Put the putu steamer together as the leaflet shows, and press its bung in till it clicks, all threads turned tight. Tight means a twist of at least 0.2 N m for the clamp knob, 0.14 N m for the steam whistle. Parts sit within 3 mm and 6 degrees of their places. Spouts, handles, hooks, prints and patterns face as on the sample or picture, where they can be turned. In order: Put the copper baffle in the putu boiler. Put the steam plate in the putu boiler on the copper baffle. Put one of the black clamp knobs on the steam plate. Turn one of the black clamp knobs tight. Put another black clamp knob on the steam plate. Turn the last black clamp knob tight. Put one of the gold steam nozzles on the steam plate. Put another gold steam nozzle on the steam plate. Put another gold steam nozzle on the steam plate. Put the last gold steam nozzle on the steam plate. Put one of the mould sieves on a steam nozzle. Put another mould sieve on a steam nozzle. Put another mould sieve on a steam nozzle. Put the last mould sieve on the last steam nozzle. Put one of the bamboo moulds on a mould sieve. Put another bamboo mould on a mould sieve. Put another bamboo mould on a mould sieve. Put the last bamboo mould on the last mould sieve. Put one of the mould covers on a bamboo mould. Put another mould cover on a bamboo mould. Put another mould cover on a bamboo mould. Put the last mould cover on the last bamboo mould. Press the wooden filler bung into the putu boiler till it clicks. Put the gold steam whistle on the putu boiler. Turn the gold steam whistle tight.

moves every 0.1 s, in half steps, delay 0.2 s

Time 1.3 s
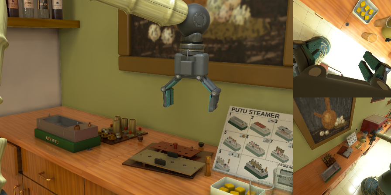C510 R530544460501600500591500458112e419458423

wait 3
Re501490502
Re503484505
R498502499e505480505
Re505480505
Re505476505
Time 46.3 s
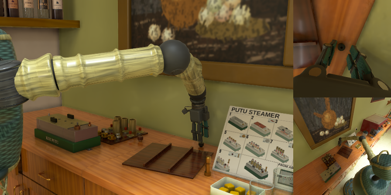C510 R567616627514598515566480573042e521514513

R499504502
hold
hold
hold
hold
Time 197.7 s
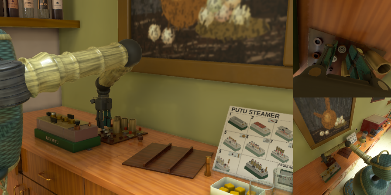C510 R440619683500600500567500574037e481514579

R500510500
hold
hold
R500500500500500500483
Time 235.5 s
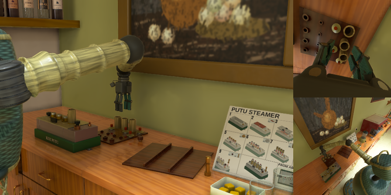C510 R468597693499600499567502574054e483512577

R498514501
R498512501
R498508499
R498506499
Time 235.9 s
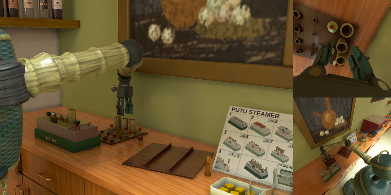C510 R469603694500600500567500574054e482515578

hold
hold
hold
R501510498
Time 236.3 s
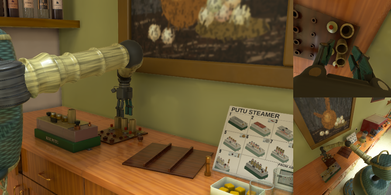C510 R469604694500600500567500574054e482515578

R499522496
R499534498
R500538500e501526502
R500532500
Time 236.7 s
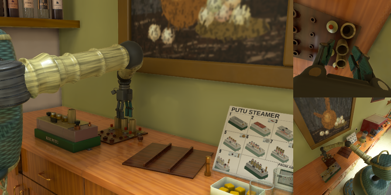C510 R468607694500600500567500574054e482516578

R500522500
R498512499
hold
hold
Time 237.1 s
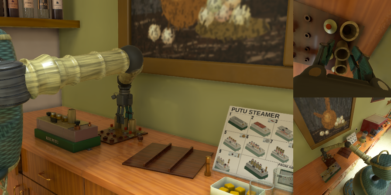C510 R469614694500600500567500574054e482521579

R500498500500500500479
hold
hold
hold
hold
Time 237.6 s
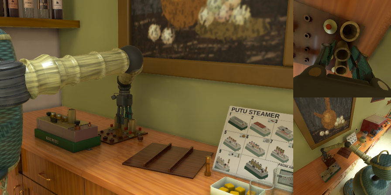C510 R469614694500600500567500574037e482521579

hold
R500488500500500500495
R498474499
R486458492
R468450481e511464484
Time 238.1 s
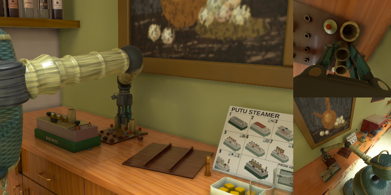C510 R469613694500600500567500574036e482520579

R446448469e514458479
R426454459
R417458454
R413460453e503450482
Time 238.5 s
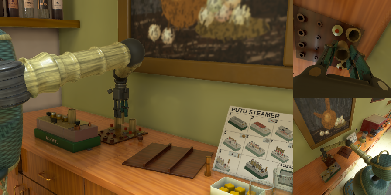C510 R462603690501600501567499574036e484512576

R416460452e502458484
R416460452e500458484
R415458454e495456488
R413458453e490456493
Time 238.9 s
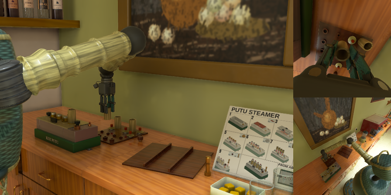C510 R444595679501600501567499574036e485501572

R413460453e487458494
R415462454e485460496
R415460454e482460497
R415458454e480458497
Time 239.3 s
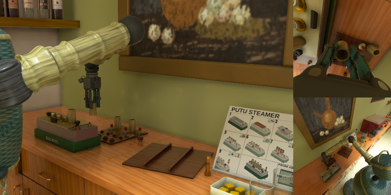C510 R426586668501600501567499574036e483491569

R414458451e478460498
R415458454e477462500
R421464457e474464503
R428470461e476470506
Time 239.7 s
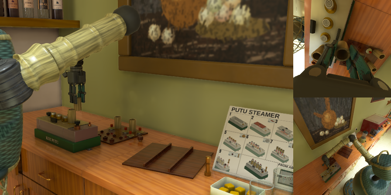C510 R407577658501600501567499574036e479481568

R449490473e484486506
R473512486e492500508
R489520495
R498518499
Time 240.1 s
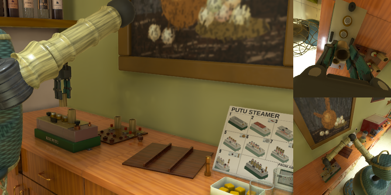C510 R393571649501600501567499574036e474475569

R500514500
R499510498
R501508498
R500506500
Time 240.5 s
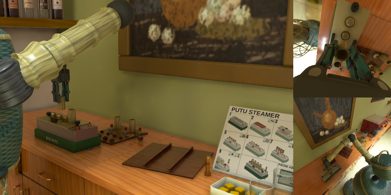C510 R391575649500600500567500574036e473476571

hold
hold
hold
R512504493
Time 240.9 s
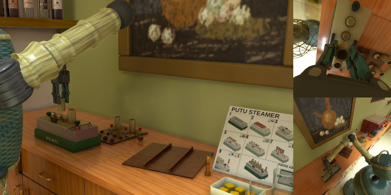C510 R391577648500600500567500574036e473476571

R525512486
R527518487
R522522489e519516491
R512522493
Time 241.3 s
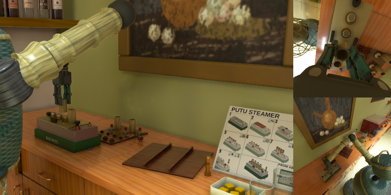C510 R395578647500600500567500574036e475476569

R505520497
R500518500
R498518499
R498518501
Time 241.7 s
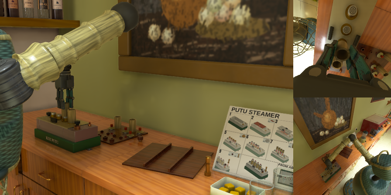C510 R397583646500600500567500574036e477479568

R500520500
R500520500
R500516500e505514505
R500508500e505514504
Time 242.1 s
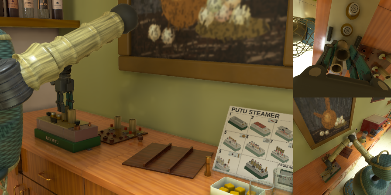C510 R397587646500600500567500574036e477481570

R500502500e502504501
hold
hold
R500502500499500502513
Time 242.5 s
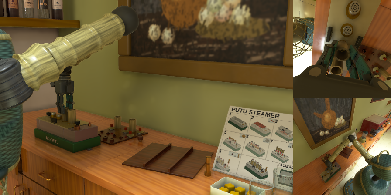C510 R397589646500600500567500574036e477482570

hold
hold
hold
hold
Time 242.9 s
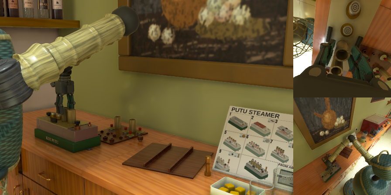C510 R397589646499600500567500574049e478483570

hold
hold
R500488500
R500472500
R503450503
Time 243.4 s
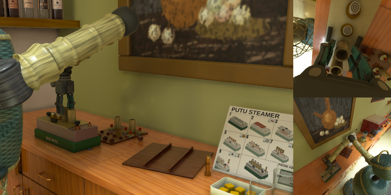C510 R397589646499600500567500574049e478483570

R513440512501500498505e500476484
R539460538e508500492
R564492559e512522501
R580516572e512536510
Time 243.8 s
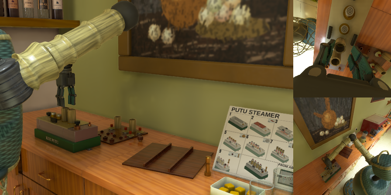C510 R399578648500600501567499574054e478478567

R580526572e511542513
R578524571500500500500e508544517
R576524571e501538519
R578526571e499540520
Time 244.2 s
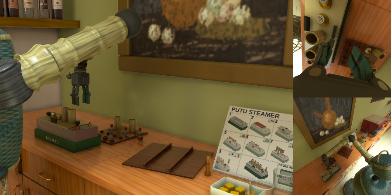C510 R416581663500600500567501574054e481485569

R577526573e498544522
R578526571e493546527
R578526571e488544528
R578526571e485550531
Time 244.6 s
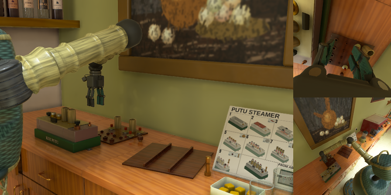C510 R433586679499600499567501574054e481495573

R575526573e478550535
R574530570e473552538
R567534564e469554537
R546540544e475546528
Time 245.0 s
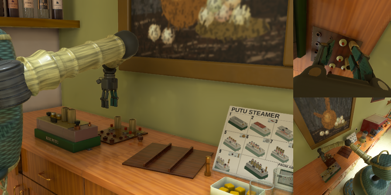C510 R447591693499600499567501574054e477506580

R521542522e487536515
R507532506
R502524501
R499516502
